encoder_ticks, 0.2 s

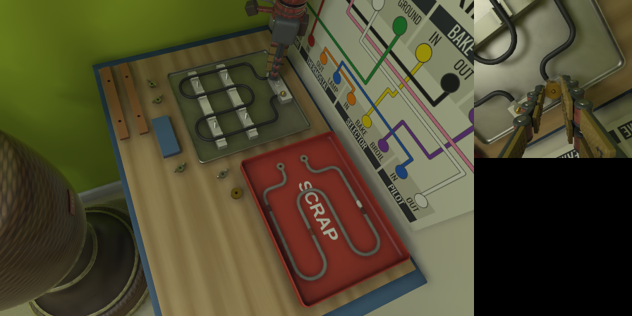R joints -14 47 20 56 0 57 41, 771 184 64, 0 -1 -100, 44 90 0, 22. Torso joints 261. Camera 473 -305 651, 19 41 -89, 95 -30 7
1888,2579,2275,2687,2042,2693,2510,22,261

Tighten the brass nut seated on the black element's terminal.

1889,2576,2277,2689,2045,2687,2838,17,261
